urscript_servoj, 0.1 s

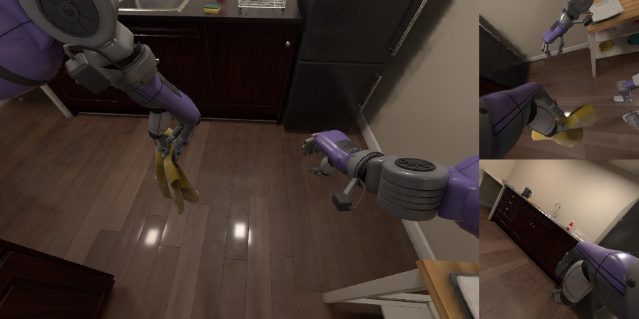R joints 106 72 -111 138 2 -52 88, 457 -175 938, 36 10 -93, 90 24 37, 30, tips 15 24 124, 21 69 125, 4 69 125, -12 70 122. L joints 114 50 -77 123 94 -86 11, 390 125 1048, -18 33 -93, -43 82 37, 0, tips 15 -39 125, 22 -52 126, 2 -48 125, -12 -47 122. Torso joints 440. Base. Head 0 52. Camera 158 0 1317, 62 0 -78, 0 -100 0
servoj([1.8544, 1.2581, -1.9387, 2.4112, 0.0358, -0.9020, 1.5319]) # right
rq_move(175) # right
set_thumb([0.015, 0.024, 0.124]) # right
set_index([0.021, 0.069, 0.125]) # right
set_middle([0.004, 0.069, 0.125]) # right
set_ring([-0.012, 0.070, 0.122]) # right
servoj([1.9977, 0.8796, -1.3364, 2.1468, 1.6426, -1.5061, 0.1934]) # left
rq_move(255) # left
set_thumb([0.015, -0.039, 0.125]) # left
set_index([0.022, -0.052, 0.126]) # left
set_middle([0.002, -0.048, 0.125]) # left
set_ring([-0.012, -0.047, 0.122]) # left
set_torso([0.440])
set_base([0.000, 0.000, 0.0000])
set_head([0.0011, 0.8992])

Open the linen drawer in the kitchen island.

servoj([1.8533, 1.2587, -1.9386, 2.4120, 0.0325, -0.9029, 1.5333]) # right
rq_move(174) # right
set_thumb([0.015, 0.023, 0.124]) # right
set_middle([0.004, 0.070, 0.125]) # right
servoj([1.9984, 0.8783, -1.3368, 2.1460, 1.6430, -1.5076, 0.1941]) # left
set_thumb([0.018, -0.069, 0.110]) # left
set_index([0.019, -0.032, 0.117]) # left
set_middle([0.005, -0.040, 0.120]) # left
set_base([0.000, 0.000, 0.1314])
